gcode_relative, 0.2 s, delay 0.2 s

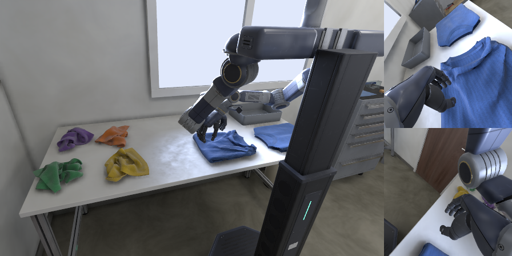R 254 221 978, -5 7 -100, -15 99 7, 34, tips 15 22 125, 21 72 125, 4 71 126, -12 72 122, -28 74 109. L 472 46 899, -2 9 -100, -22 97 10, 34, tips 15 -22 124, 21 -71 125, 4 -71 125, -13 -72 122, -28 -74 109. Base. Camera -542 622 1491, 83 -33 -46, -35 -94 4

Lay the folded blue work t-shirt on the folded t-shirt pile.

T1 G91 G1 X16.2 Y-9.4 Z-8.4 A-3.0 B-0.5 C-5.1 S34.6
T2 G91 G1 X0.0 Y0.0 Z0.0 A0.0 B0.0 C0.0 S34.3
